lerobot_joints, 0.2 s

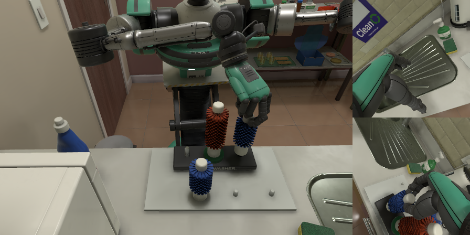R joints 109 23 -83 103 -107 76 -126, 484 71 176, -1 0 -100, 87 49 -1, 20, tips 15 29 124, 24 63 125, 6 63 126, -10 42 59, -22 40 53. L joints 110 66 -61 94 81 -96 25, 518 354 322, 0 0 -100, -100 0 0, 96, tips 15 12 123, 21 -106 124, 4 -106 125, -13 -107 122, -28 -104 102. Torso joints 227. Camera 909 -119 546, -76 2 -64, 6 100 -4
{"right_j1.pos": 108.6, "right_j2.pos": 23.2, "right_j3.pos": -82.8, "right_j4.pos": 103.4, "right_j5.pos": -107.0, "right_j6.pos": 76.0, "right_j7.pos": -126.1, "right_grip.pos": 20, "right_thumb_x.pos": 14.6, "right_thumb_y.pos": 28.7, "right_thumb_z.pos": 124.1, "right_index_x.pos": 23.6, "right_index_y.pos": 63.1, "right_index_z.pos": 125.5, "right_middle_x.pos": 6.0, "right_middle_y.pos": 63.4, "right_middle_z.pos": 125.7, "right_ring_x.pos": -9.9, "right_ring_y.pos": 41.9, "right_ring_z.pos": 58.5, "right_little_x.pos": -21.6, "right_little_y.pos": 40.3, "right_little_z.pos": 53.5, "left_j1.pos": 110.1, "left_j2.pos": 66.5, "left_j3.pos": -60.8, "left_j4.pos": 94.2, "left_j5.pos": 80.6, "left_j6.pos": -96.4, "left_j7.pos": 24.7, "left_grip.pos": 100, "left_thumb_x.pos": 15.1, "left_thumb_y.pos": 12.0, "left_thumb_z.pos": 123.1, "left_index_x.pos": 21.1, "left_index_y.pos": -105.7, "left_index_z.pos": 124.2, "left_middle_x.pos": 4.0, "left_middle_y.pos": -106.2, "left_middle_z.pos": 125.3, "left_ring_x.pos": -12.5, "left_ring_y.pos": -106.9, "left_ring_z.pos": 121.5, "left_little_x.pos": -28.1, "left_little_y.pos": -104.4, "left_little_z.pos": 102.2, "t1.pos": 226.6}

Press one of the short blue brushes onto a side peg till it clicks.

{"right_j1.pos": 107.5, "right_j2.pos": 23.6, "right_j3.pos": -83.8, "right_j4.pos": 104.6, "right_j5.pos": -108.6, "right_j6.pos": 75.1, "right_j7.pos": -125.1, "right_grip.pos": 5, "right_thumb_x.pos": 15.2, "right_thumb_y.pos": 35.4, "right_thumb_z.pos": 122.4, "right_index_x.pos": 23.0, "right_index_y.pos": 60.9, "right_index_z.pos": 124.6, "right_middle_x.pos": 6.0, "right_middle_y.pos": 59.6, "right_middle_z.pos": 124.1, "right_ring_x.pos": -9.9, "right_ring_y.pos": 41.5, "right_ring_z.pos": 58.7, "right_little_x.pos": -21.2, "right_little_y.pos": 40.2, "right_little_z.pos": 54.2, "left_j1.pos": 110.1, "left_j2.pos": 66.5, "left_j3.pos": -60.8, "left_j4.pos": 94.3, "left_j5.pos": 80.6, "left_j6.pos": -96.4, "left_j7.pos": 24.7, "left_grip.pos": 100, "left_thumb_x.pos": 15.1, "left_thumb_y.pos": 12.0, "left_thumb_z.pos": 123.1, "left_index_x.pos": 21.1, "left_index_y.pos": -105.7, "left_index_z.pos": 124.2, "left_middle_x.pos": 4.0, "left_middle_y.pos": -106.2, "left_middle_z.pos": 125.3, "left_ring_x.pos": -12.5, "left_ring_y.pos": -106.9, "left_ring_z.pos": 121.5, "left_little_x.pos": -28.1, "left_little_y.pos": -104.4, "left_little_z.pos": 102.2, "t1.pos": 226.5}
